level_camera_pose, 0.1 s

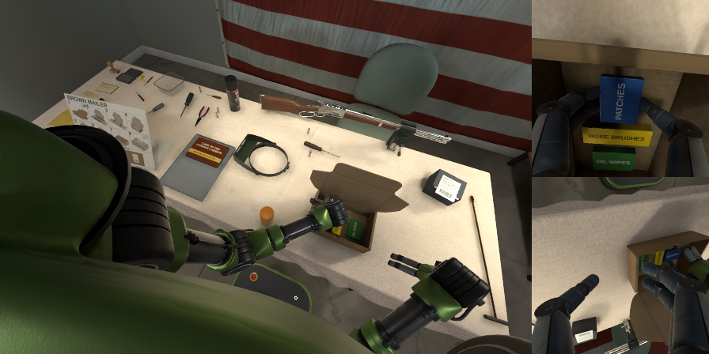R 440 713 81, -11 92 37, -88 -27 39, 60, tips 0 -39 145, 12 38 147, -12 38 146. L 254 868 300, 0 100 0, 40 0 92, 49, tips 0 33 145, 12 -34 146, -12 -33 146. Base. Head 24 60. Camera 1627, 0 87 50, 100 0 0
R610678270489592537412473539060t500500500i500500500m500500500 L564717325500600500540500592049t500500500i500500500m500500500 B500500500 E500500

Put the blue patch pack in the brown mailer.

R610678270489592537412474539060 L564714325500600500541500591053t500502499i500497500m500497500 E499500
